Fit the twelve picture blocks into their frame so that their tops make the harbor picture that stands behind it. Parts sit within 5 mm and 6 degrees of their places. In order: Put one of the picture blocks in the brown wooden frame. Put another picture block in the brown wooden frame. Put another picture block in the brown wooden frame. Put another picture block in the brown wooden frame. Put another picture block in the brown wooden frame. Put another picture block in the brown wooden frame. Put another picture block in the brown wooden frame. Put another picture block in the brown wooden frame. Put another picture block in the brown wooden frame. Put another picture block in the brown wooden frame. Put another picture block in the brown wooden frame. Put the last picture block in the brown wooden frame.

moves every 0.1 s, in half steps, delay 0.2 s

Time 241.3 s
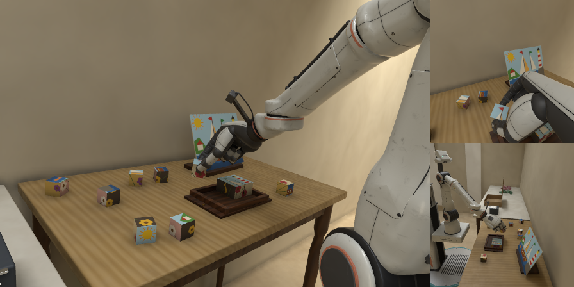C512 R500559455440580506496490599018t521540676i522595678m509564589r485561580l469560572e562468327

R523502512495468497500
R523502512496468495500
R520502512496468495500
R517502512496466495500
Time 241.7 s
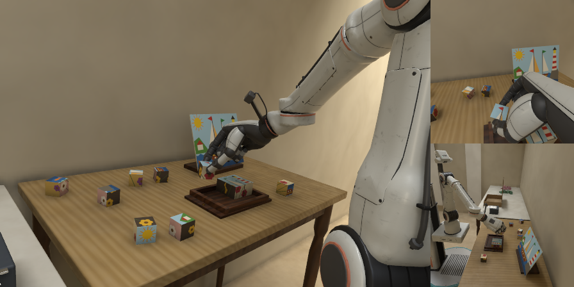C512 R505560457445582487469494595018t521540676i522595678m509564589r485561580l469560572e559467343

R517502512497466497500
R517500512497466497500
R515500509499468496500
R513500507499472496500
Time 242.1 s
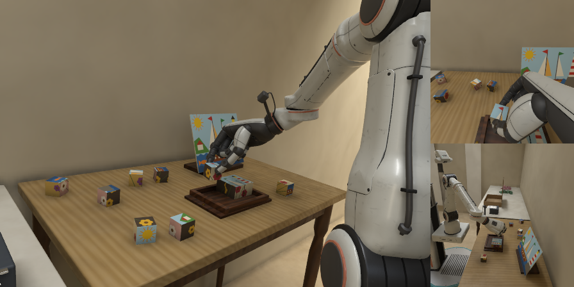C512 R509561459451583474449497586018t521540676i522595678m509564589r485561580l469560572e560469353

R509500505499480496500
R505500503500486497500
R503500500500492500500
hold
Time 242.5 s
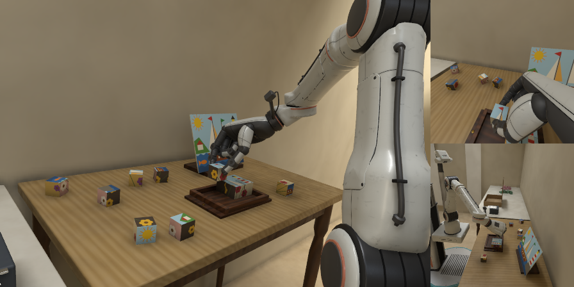C512 R512561460460585465434500575018t521540676i522595678m509564589r485561580l469560572e560471364

hold
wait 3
R497498497
hold
R497498497
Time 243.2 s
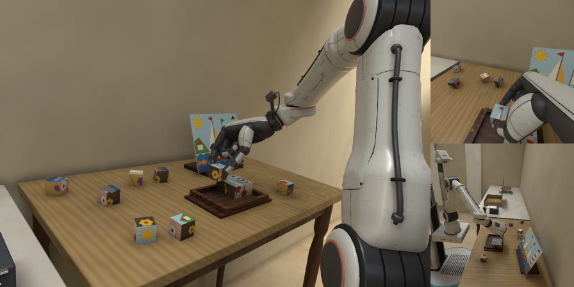C512 R513561460461585464432500573018t521540676i522595678m509564589r485561580l469560572e560472366

hold
hold
R503516497
R504536499
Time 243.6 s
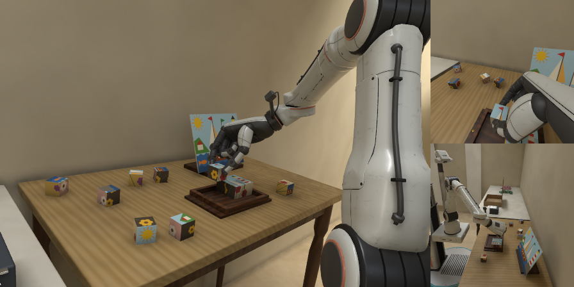C512 R512561459461585464432500573018t521540676i522595678m509564589r485561580l469560572e560472365

R504544502
R502540506
R502530509
R500522510
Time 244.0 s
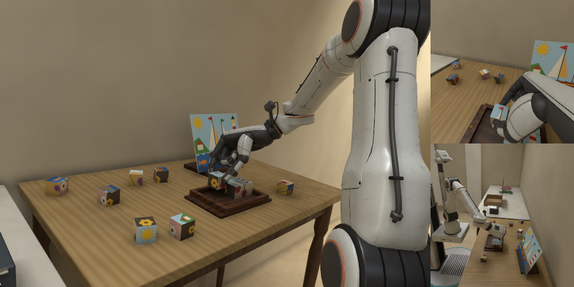C512 R513569460461585464432500573018t521540676i522595678m509564589r485561580l469560572e561473368

R501514507
R500510503t501516496i502484496
Rt501505499i501495499
Rt500499500i500501500
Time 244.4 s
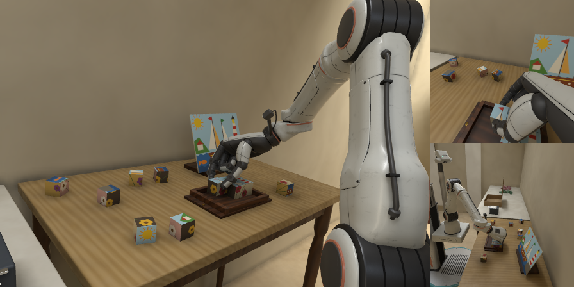C512 R513574462461585464432500573018t521540676i521595678m509564589r485561580l469560572e561475373

Rt500499500i500501500
Rt500498500i500501500
Rt500498500i500502500
Rt500495500i500505500m500499502r500499502l500499502
Rt500495500m500499508r500500505l500500504
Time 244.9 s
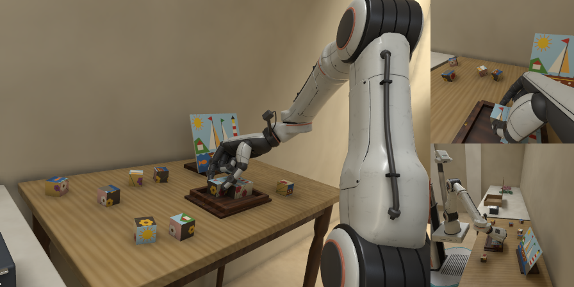C512 R513574462461585464432500573022t521537676i521597678m509564589r485561580l469560572e561475373

Rt500496500i500502500m500499508r500499506l501498505
Rm499500509r500499504l502497508
Rt500499500m499500508r501496506l501497505
Rm500499505r500498506l501498504
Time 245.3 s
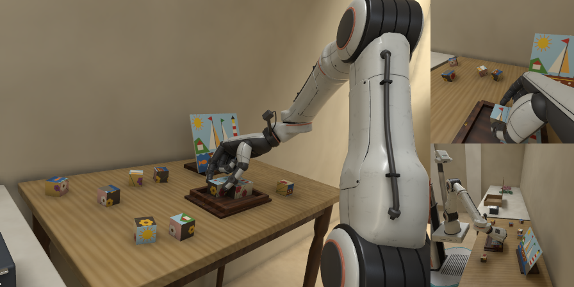C512 R513574462461585464432500573028t521532676i521602678m509562596r485560584l469559576e561475372

Rm500500503r500498505l500500503
Rm500500502r500500503l501500502
Rr500500502l501500502
R500496500
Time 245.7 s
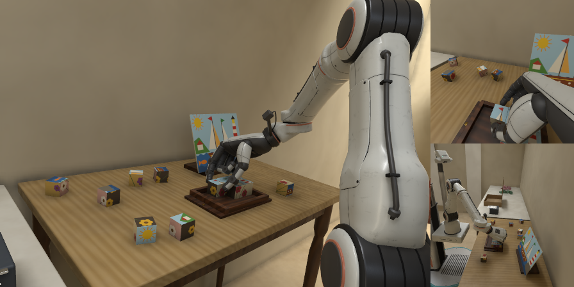C512 R513574462461585464432500573028t521532676i522602678m509561604r486557592l469556583e561475372

R499484498503500500500
R496470495506500498500t500496500i500503500
R481456489509500498500t500493500i500506500
R463448483510498500500
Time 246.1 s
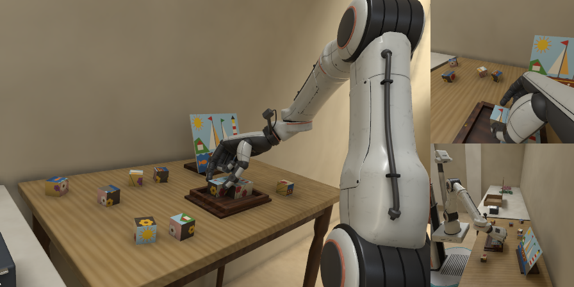C512 R512571462461586466432499573030t521531676i522603678m509561605r486557594l470556585e560474370

R441458478506494501500
R422474473500492500500
R409484470498492501500
R404486467498492501500
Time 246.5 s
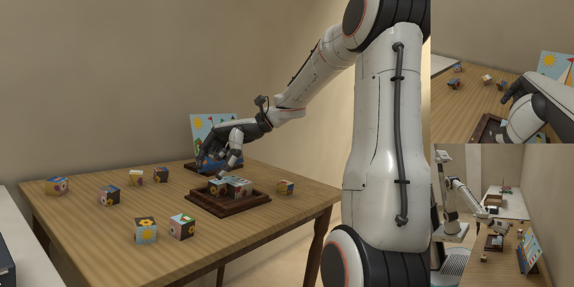C512 R500563458463587468429496571038t521525676i522608678m509562605r486557594l470556585e558471363

R401490467498492501500
R401494467498492501500
R404498467498492501500
R402502468496492501500
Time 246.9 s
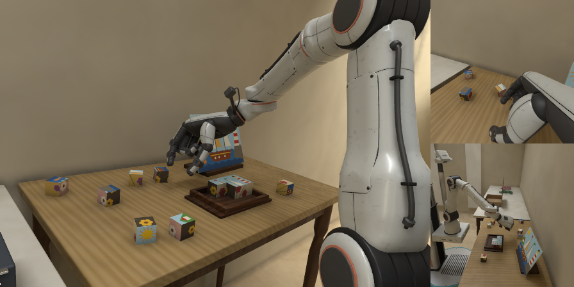C512 R479561451466587464425497566038t521525676i522608678m509562605r486557594l470556585e553471362

R402506468496494501500
R404508467497494503500
R418506471497494503500
R430508477497496503500
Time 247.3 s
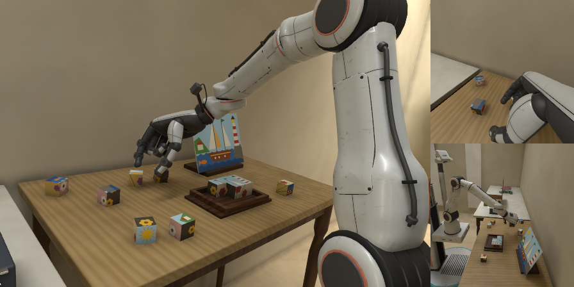C512 R461562445468586460422500562038t521525676i522608678m509562605r486557594l470556585e548472364

R451506483
R470502488500500503500
R489498496
hold
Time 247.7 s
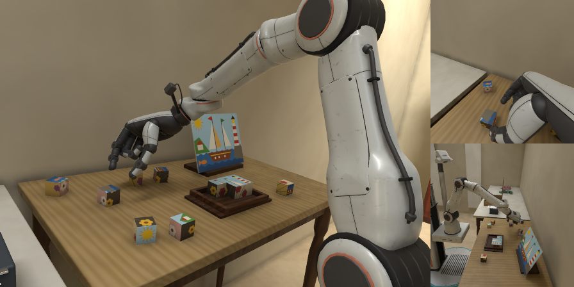C512 R446563440469585458420500559038t521525676i522608678m509562605r486557594l470556585e543474367

hold
R502498499500500500500
R502498499
hold
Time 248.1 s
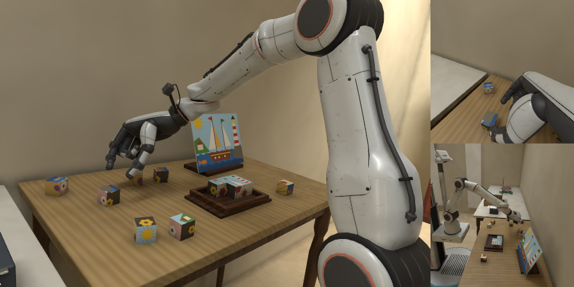C512 R446563440469585458420500560038t521525676i522608678m509562605r486557594l470556585e542474367

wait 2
R503498500
R504498499
R504498499
hold
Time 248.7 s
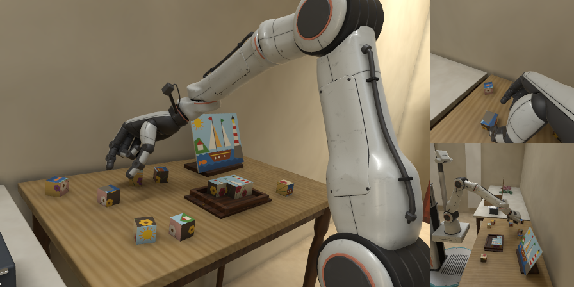C512 R446563440469585458420500560038t521525676i522608678m509562605r486557594l470556585e542474367

hold
R494518489
R485540478500502500500t500503500i500497500
R483548473t500504500l500500499
R486542476500502500500t501510499i501491499m500500496r500501497l500500497
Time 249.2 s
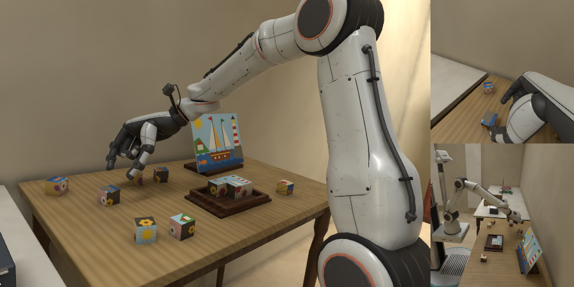C512 R445566439469585458420500560038t521525676i522608678m509562605r486557594l470556585e542474367

R491532482t500504500i500496500m500500501r500500501l501500500
R492522486t500504500i500496500m500500501r500500501l501500500
R495512491t501511498i501489498m500500498r500500497l500501498
Rt500501500i499498500m500501501r499500500l500500501
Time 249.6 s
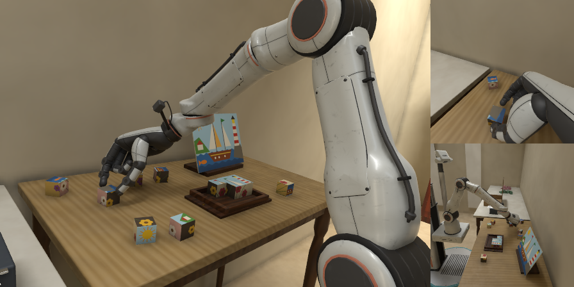C512 R442575434468585458420501561027t521532676i522601678m509561604r486557593l470556584e540475368

Rt500496501i499504501r500500502
Rt499498501i499501501r500500502
Rt501510499i501489498m500500497r500500498l500500498
Rt501520496i502480495m500499495r500500496l501500496
